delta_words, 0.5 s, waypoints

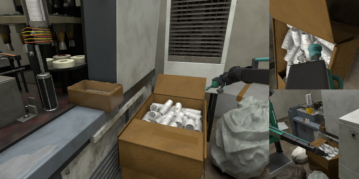R 437 368 925, -53 65 54, 80 59 7, 40. Camera 945, -1 36 93, 100 2 0

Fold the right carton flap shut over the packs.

R right 49 down 29 away 83 tipaway 1 ccw 2
